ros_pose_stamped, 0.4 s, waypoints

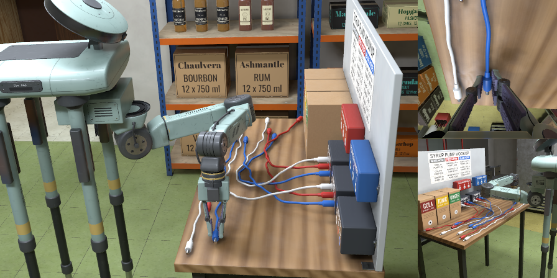R 497 -310 31, 0 -21 -98, 100 -1 0, 17. Base. Camera 581 -1541 889, -6 90 -42, 100 5 -5
pose: {position: {x: 0.4970, y: -0.3098, z: 0.0306}, orientation: {x: 0.707, y: 0.700, z: -0.075, w: 0.073}}
gripper: {position: 0.0166}
base: {forward: 0.0000, left: 0.0000, turn_left: 0.000}

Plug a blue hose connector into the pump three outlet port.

pose: {position: {x: 0.5275, y: -0.3184, z: 0.0806}, orientation: {x: 0.617, y: 0.780, z: -0.066, w: 0.082}}
gripper: {position: 0.0000}
